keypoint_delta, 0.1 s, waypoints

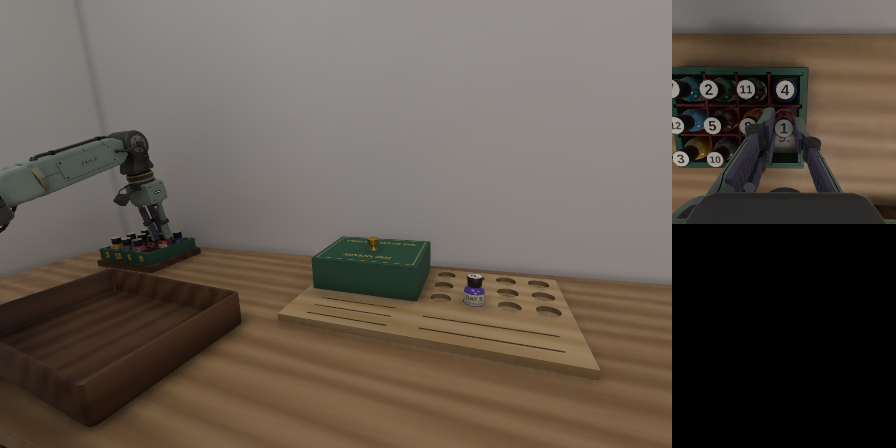R -503 203 896, 8 98 19, 92 0 -39, 22. Base. Camera 293, -1 23 97, 100 6 0

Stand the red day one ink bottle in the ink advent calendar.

R499508500493500505511500495 B500500500
